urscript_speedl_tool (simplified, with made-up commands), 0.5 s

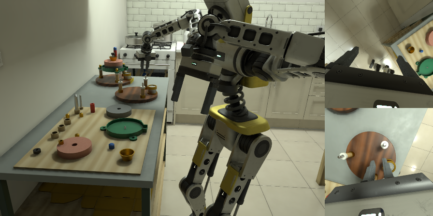R -104 406 1668, -11 97 22, 90 0 43, 21. L 80 264 706, -24 95 -19, -62 0 79, 110. Base. Camera 575, 1 37 93, 100 -2 0

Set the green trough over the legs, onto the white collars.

right: speedl(in_tool([-0.208, -0.123, -0.032, 0.05, -0.02, -0.17]), a=5)
right: rq_move(206)
left: speedl(in_tool([0.000, 0.000, 0.000, 0.00, 0.00, 0.00]), a=5)
left: rq_move(0)
set_base([0.000, 0.000, 0.000])
